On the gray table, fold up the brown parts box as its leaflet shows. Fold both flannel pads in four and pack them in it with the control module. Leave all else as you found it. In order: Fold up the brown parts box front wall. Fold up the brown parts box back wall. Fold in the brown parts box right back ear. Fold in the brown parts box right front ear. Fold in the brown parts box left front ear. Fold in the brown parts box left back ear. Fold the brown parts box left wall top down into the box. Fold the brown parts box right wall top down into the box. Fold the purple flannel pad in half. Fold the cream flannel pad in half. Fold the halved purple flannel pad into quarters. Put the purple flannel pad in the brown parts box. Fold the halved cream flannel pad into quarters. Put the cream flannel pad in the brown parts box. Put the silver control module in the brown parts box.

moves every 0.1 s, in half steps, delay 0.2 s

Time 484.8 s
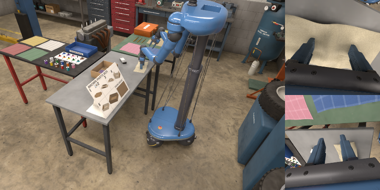C539 R542734776459590511582542462037e610720715 L518772721500600500478500403082e553709649

L500508500500500500494
hold
hold
hold
hold
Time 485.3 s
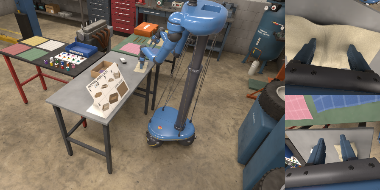C539 R542734776459590511582542462037e610720715 L518772721500600500478500402076e553709649

hold
L501508497500500500494
hold
hold
hold
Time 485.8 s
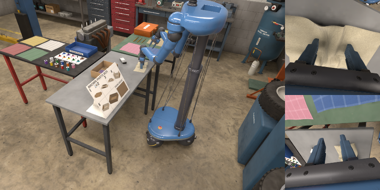C539 R542734776459590511582542462037e610720715 L518772721500600500478500402064e553709649

L502508499500500500493
hold
hold
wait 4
L499508498501502497494
L499506498
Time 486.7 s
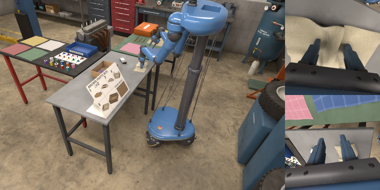C539 R542734776459590511582542462037e610720715 L518772721499600500478500402057e553709649

L501506497500500500500
hold
hold
hold
L500506500500500500494
hold
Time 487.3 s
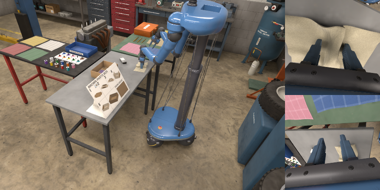C539 R542734776459590511582542462037e610720715 L518772721500600500477500403052e553709649

hold
hold
L502506499500500500494
hold
hold
hold
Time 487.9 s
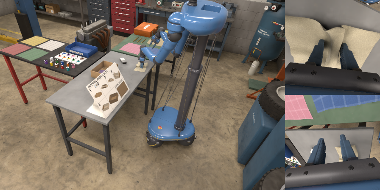C539 R542734776459590511582542462037e610720715 L518772721500600500477500403040e553709649

L499506498499500498493
hold
hold
hold
L500506500500500500494
hold
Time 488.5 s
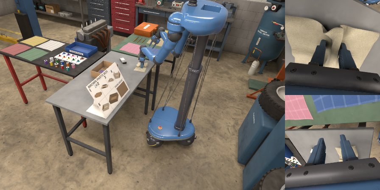C539 R542734776459590511582542462037e610720715 L518772721500600500478500403033e553708649

L501506497
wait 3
L501506497500500500494
L501504497500500500490
hold
L500502500
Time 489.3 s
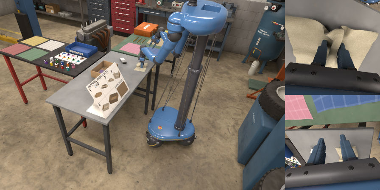C539 R542734776459590511582542462037e610720715 L518772721500600500478500403027e553709649

L500502500500500500491
L500502500500500500491
L502502499500500500495
L502500499500500500495
hold
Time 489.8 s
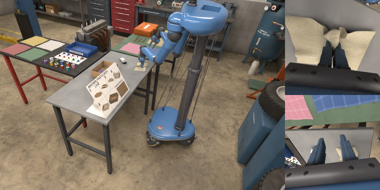C539 R542734776459590511582542462037e610720715 L518771721500600500478500403007e553709649

hold
L499500498
L499498498
L500498500
L500498500
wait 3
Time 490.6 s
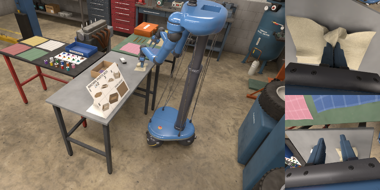C539 R542734776459590511582542462037e610720715 L518771721500600500478500403007e553709648

L500498500
L500494500
L500492500
L500490500
L500490500
L500490500
L500488500
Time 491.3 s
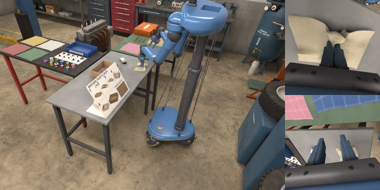C539 R542734776459590511582542462037e610720715 L518769721500600500478500403007e553709648

L500486500
L500484500
L500484500
L500484500
L502484499
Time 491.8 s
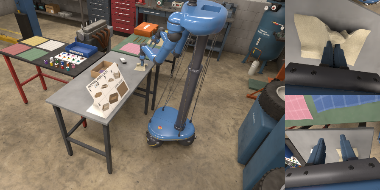C539 R542734776459590511582542462037e610720715 L518766721500600500478500403007e553709648

hold
L500498500
hold
hold
hold
L500490500
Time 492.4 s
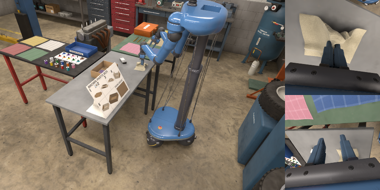C539 R542734776459590511582542462037e610720715 L518763721500600500478500403007e553709649

L500480500501500504500
L500474500503500507500
L501474497503500507500
L500472500503500507500
L500470500504500509500
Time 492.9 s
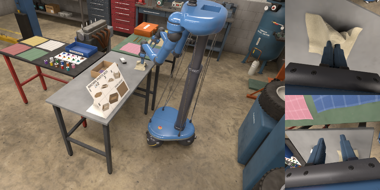C539 R542734776459590511582542462037e610720715 L518760721497600502478501403007e554709648

L498470501504500511500
L497470499504500511500
L495468498504498511500
L493466499507496512500
L490466497507492512500
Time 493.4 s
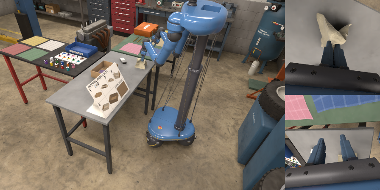C539 R542734776459590511582542462037e610720715 L517751721487599506478503403006e556711646

L488468496506490510500
L490480497505492507500
L497494499
hold
hold
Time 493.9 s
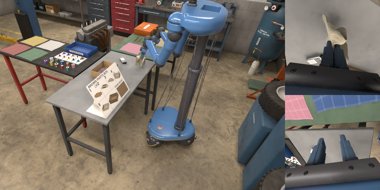C539 R542734776459590511582542462037e610720715 L515743720478597510484507402006e557712644

hold
hold
hold
hold
hold
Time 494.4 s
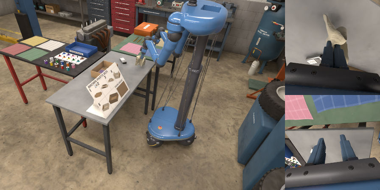C539 R542734776459590511582542462037e610720715 L515743720478597510484507402006e557712644

hold
hold
hold
hold
hold
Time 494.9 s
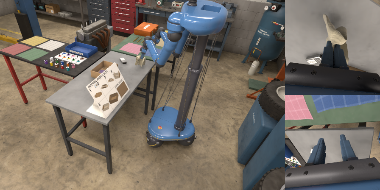C539 R542734776459590511582542462037e610720715 L515743720478597510484507402006e557712644

hold
hold
hold
hold
L486486493503492503500
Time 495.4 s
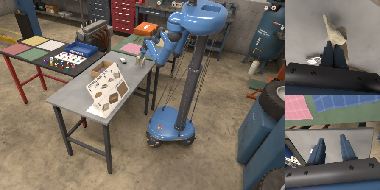C539 R542734776459590511582542462037e610720715 L515743720478597510484507402006e557712644

L472472483507484506500
L467468481509480505500
L466470479509480505500
L460474475510478504500
L454478471512474502500
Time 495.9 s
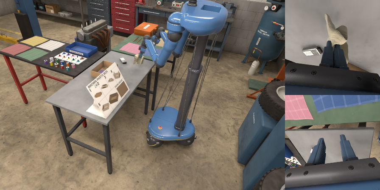C539 R542734776459590511582542462037e610720715 L509738717473596512495511401006e556712643

L451480470511472500500
L453480469511472500500
L453480469512472502500
L453482469512472502500
L451482468512472502500
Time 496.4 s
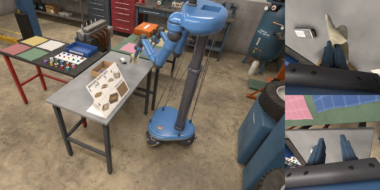C539 R542734776459590511582542462037e610720715 L496732709469594515520522404006e553713640

L451482468512474502500
L449484469511474500500
L446488468511474500500
L443490467511476500500
L443490465513476499500
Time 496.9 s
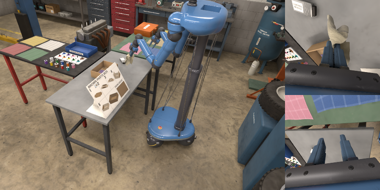C539 R542734776459590511582542462037e610720715 L482727700464592517543532416006e549713637

L443490465513476499500
L443490467511476500500
L443490467511476500500
L445492466513474499500
L445490466513474499500
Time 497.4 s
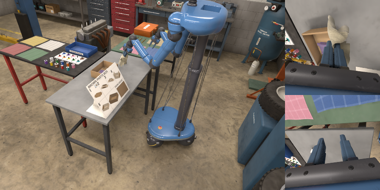C539 R542734776459590511582542462037e610720715 L466725691461590518561540432006e543711635

L443490465510476498500
L440492468511482500500
L438494473510486503500
L438496475508486503500
L436494476510486503500
